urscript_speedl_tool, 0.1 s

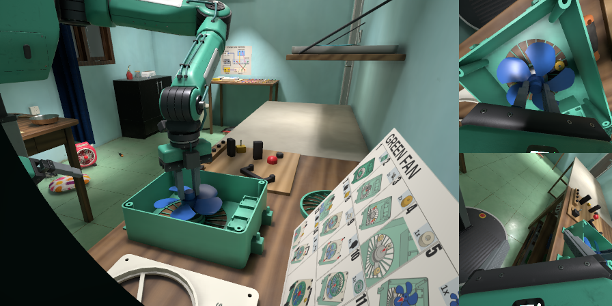R -397 290 511, 28 57 77, 78 -61 17, 110. L -100 311 534, 0 100 0, 86 0 51, 27. Base. Camera 1153, 0 37 93, 100 1 0

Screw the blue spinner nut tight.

speedl(in_tool([0.000, 0.000, 0.000, 0.00, 0.00, 0.00]), a=5) # right
rq_move(0) # right
speedl(in_tool([0.000, 0.000, 0.000, 0.00, 0.00, 0.00]), a=5) # left
rq_move(255) # left
set_base([0.000, 0.000, 0.00])
